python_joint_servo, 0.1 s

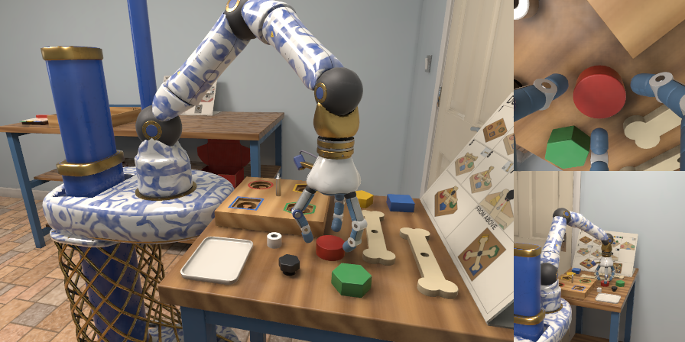R joints -12 39 -48 98 34 58 -67, 502 -182 40, 0 -1 -100, 95 32 0, 63, tips 0 -39 147, 34 20 147, -35 20 146. Torso joints 510. Base. Camera 524 -727 336, -26 91 -31, 96 27 -2
arm.servo_j([-0.215, 0.688, -0.846, 1.712, 0.588, 1.014, -1.169])
arm.gripper.move(0.063)
arm.move_thumb(0.000, -0.039, 0.147)
arm.move_index(0.034, 0.020, 0.147)
arm.move_middle(-0.035, 0.020, 0.146)
torso.move(0.510)
base.move(0.000, 0.000, 0.000)

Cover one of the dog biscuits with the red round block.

arm.servo_j([-0.218, 0.711, -0.848, 1.726, 0.619, 0.990, -1.191])
arm.gripper.move(0.064)
arm.move_thumb(0.000, -0.040, 0.147)
arm.move_middle(-0.034, 0.020, 0.146)
torso.move(0.509)
